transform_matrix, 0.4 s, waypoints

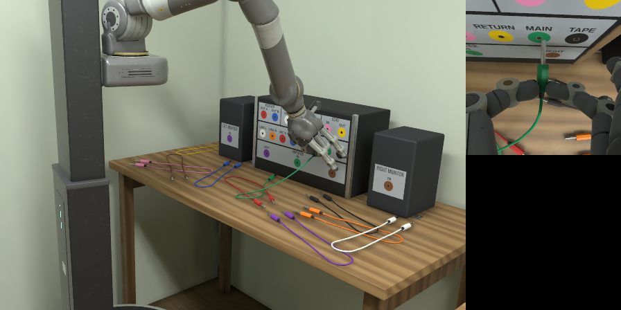R 637 -209 154, 57 11 -81, 20 -98 0, 7, tips 0 -18 158, 30 91 178, 0 13 161, -30 95 176. Camera -419 -1528 599, 47 84 -27, 88 -48 3
matrix: 0.797 0.196 0.572 0.637 0.161 -0.981 0.112 -0.209 0.582 0.003 -0.813 0.154; gripper: 0.007; thumb: 0.000 -0.018 0.158; index: 0.030 0.091 0.178; middle: 0.000 0.013 0.161; ring: -0.030 0.095 0.176

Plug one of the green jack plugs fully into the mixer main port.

matrix: 0.859 0.212 0.465 0.637 0.185 -0.977 0.103 -0.205 0.477 -0.003 -0.879 0.146; gripper: 0.000; thumb: 0.000 -0.008 0.151; index: 0.030 0.094 0.177; middle: 0.000 -0.003 0.151; ring: -0.030 0.094 0.177
